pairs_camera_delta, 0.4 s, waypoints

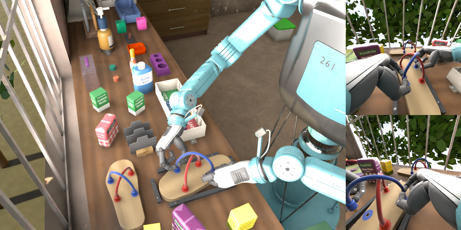R 13 167 795, 34 94 -2, -87 30 -40, 0, tips 19 36 103, 19 53 105, 7 44 64. L 112 166 759, -34 15 93, 86 -36 37, 3, tips 18 -33 107, 18 -58 108, 7 -45 63. Base. Camera 707, 0 -72 -69

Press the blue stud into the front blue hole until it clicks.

R: position x=+1 y=-3 z=+3 rotation rx=+0.1 ry=+0.0 rz=+0.0 grip=+1 thumb thumb_x=-1 thumb_y=+5 thumb_z=-1 index index_x=+0 index_y=-3 index_z=-2 middle middle_x=+0 middle_y=+0 middle_z=+3 | L: position x=-3 y=+1 z=+1 rotation rx=+0.5 ry=-0.4 rz=+0.4 grip=-2 thumb thumb_x=+2 thumb_y=-19 thumb_z=-11 index index_x=+4 index_y=+18 index_z=-12 middle middle_x=+0 middle_y=+0 middle_z=+0 | base forward=+0 left=+0 turn_left=+0.0
